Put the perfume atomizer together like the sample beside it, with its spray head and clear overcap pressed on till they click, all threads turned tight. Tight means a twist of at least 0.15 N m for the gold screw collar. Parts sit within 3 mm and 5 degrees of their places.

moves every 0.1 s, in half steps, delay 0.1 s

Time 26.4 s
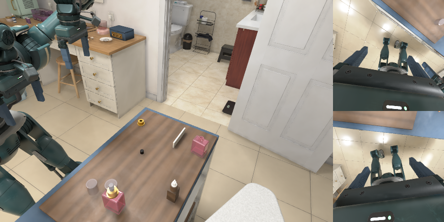C537 R403599370500600501481501402110e394555296 L424582425500600501482501402110e412540498

hold
B501501500
B502504502
B505509504
B508513505
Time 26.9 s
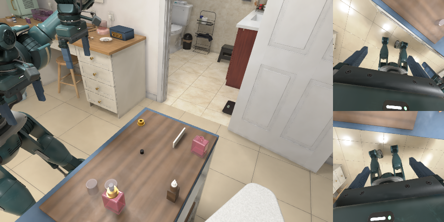C537 R404599372500600501482501402110e396555298 L425582427500600501483501402110e413540500

B510517507
B512520509
B514524510
B516528511
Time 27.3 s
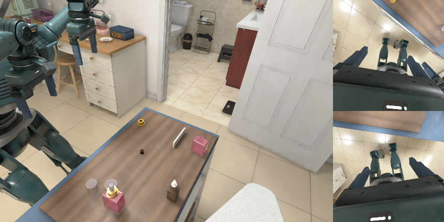C537 R411599380500600501484501401110e402555304 L430582436500600501485501401110e416540506

B517530513
B518532514
B519534514
B521536515
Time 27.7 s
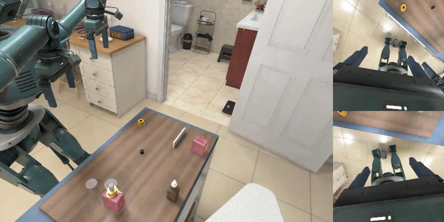C537 R422599395500600501488501401110e416555318 L439582451500600501489501401110e421540521

B521537516
B522538516
B521537515
B521537515
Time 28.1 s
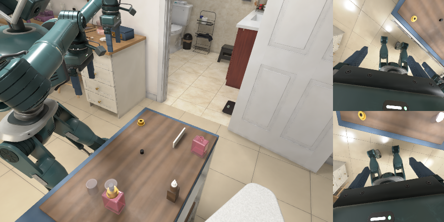C537 R434599414500600500493500400110e432555336 L449582471500600501493501400110e428540539

B520536515
B520535515
B519533514
B518530513
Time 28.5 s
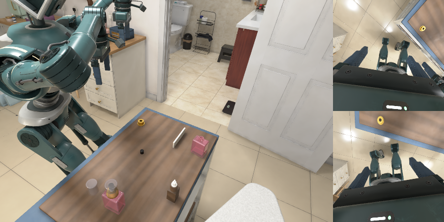C537 R447599434500600500498500400110e450555359 L458582492500600501499501400110e434540562

B516527512
B514525510
B512521509
B510517507
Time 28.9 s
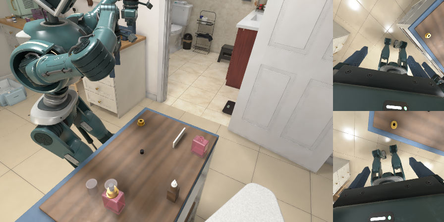C537 R453599446500600500501500400110e458555370 L463582505500600501502501400110e437540572

B508514506
B506510504
B503505502
hold
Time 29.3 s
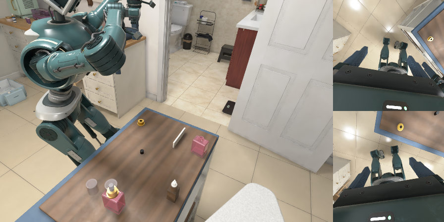C537 R457599453500600500502500400110e464555378 L465582512500600500503500400110e438540580

hold
hold
hold
R507504485500502500460 L517510493500502494460
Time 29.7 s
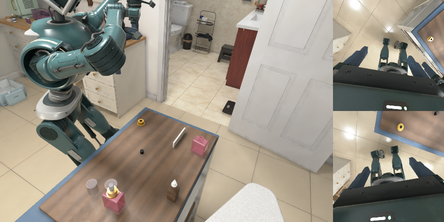C537 R457599453500600500502500400110e463555378 L465582511500600501503501400110e438540580

R517508466500506500460 L537520481499502488460
R528514446500512500460 L558532469498506480460
R537520431500514500460 L575540460496508474462
R542522420500516500460 L583544453496512470500
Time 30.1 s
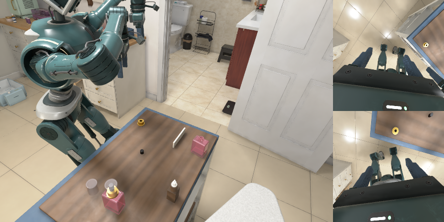C537 R461601444500600501496501400087e460559371 L475587506511599499500499400081e442541577

R543522414500516500460e446534430 L584546449495516468500e534508469
R543522412498516500461e443530438 L578542446493518468500e532508471
R543522412498518500500 L570538442493520468500e532512471
R543524414500518500500 L561536441494522470500e532516471
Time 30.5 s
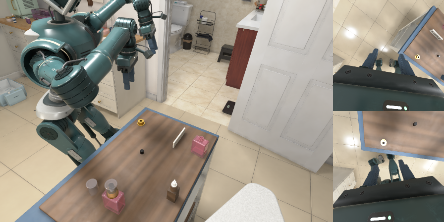C537 R472607422499600501482501402046e446569354 L494598493535593491485496401057e452543569

R543524414500516500500 L551534442494522474500e530518476
R545522414498516500500 L538526453494520478500e524516480
R545522414498518500500 L525516466495514484500e515510487
R545522414500518498500 L513508483497508492500
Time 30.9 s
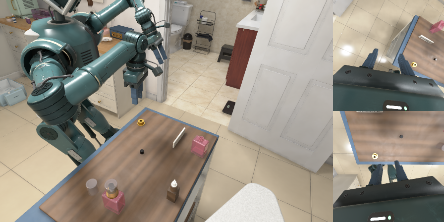C537 R481611406499600501471500404034e438574348 L502603483547587482472495404057e456546565

R545522412500516498500
R545522414500516500500
R545522414500518500500 L500500500
R545522416498518498500
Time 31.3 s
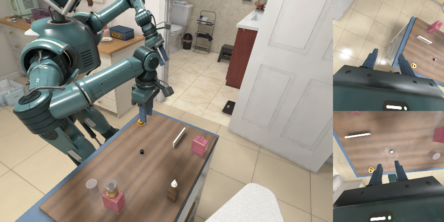C537 R491616386499600501459501409034e431578344 L503604482548586480469495405057e457547564

R543522416498516500500
R543522416500516500500
R545524414500518500500
R547524414500518498500e517498507
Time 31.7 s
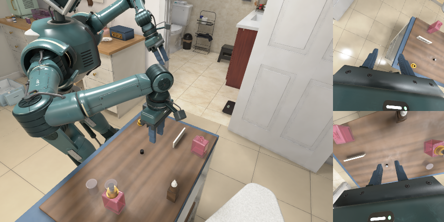C537 R501621367499600501447500415034e430580343 L503604482548586480469495405057e457547564

R546522418500516498500e519496509
R544520422498514498500
R540518429498514500500
R530514449500510500500
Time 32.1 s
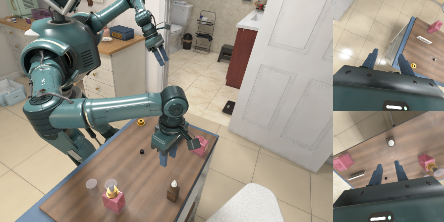C537 R511627346499600501436500423034e436580346 L503604482548586480469495405057e457547564

R520510468500506498500
R511504485500504498500
hold
hold
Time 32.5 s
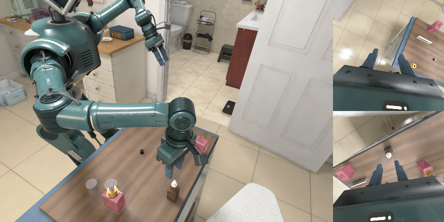C537 R513628342499600501433500425034e439580348 L503604482548586480469495405057e457547564

hold
R504516494
R507534487
R507546489
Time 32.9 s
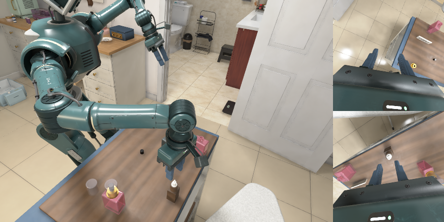C537 R514632340500600501434500425034e440581348 L503604482548586480469495405057e457547564

R505548494
R502538498
R500524498
R500510500
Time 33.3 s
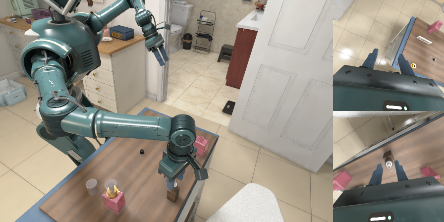C537 R515640339500600501434500425034e440583348 L503604482548586480469495405057e457547564

hold
hold
R500500500500500500466
hold
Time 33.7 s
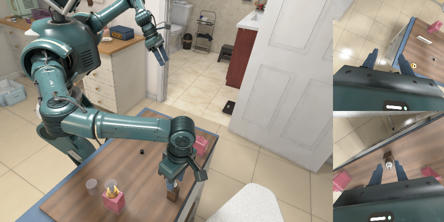C537 R515640339500600501434500425034e440584348 L503604482548586480469495405057e457547564

hold
hold
hold
hold
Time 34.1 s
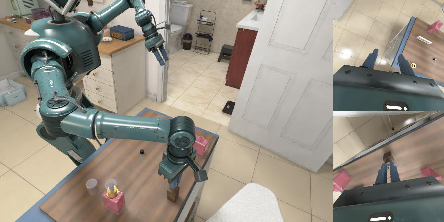C537 R515640339500600501434500425011e440584348 L503604482548586480469495405057e457547564

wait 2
R500482500
R500460500500498500500
R500444500
R500436500500498500500
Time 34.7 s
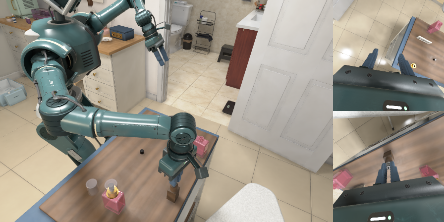C537 R515636339500600501434500425011e440583348 L503604482548586480469495405057e457547564

R500432500500496500500
R504434506500496500500
R519452533500496500500
R535474561
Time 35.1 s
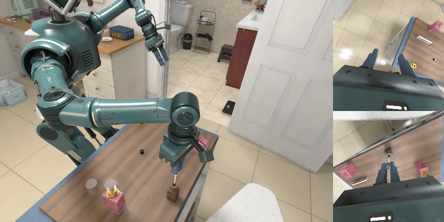C537 R516620341500600501436501423011e443577350 L503604482548586480469495405057e457547564

R547486581500496500500e543484531
R551490588500496500500
R551492590500496500500
R551494590500494500500
